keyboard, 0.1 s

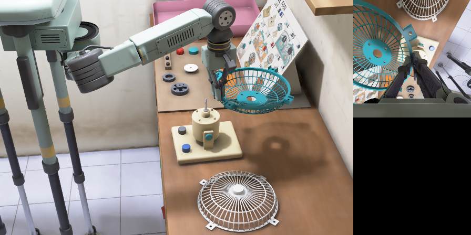R 96 862 1293, 2 100 0, -93 2 -37, 5. Base. Camera 1084, -2 59 81, 100 3 0

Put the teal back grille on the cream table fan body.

> a25 r12 s1 x5
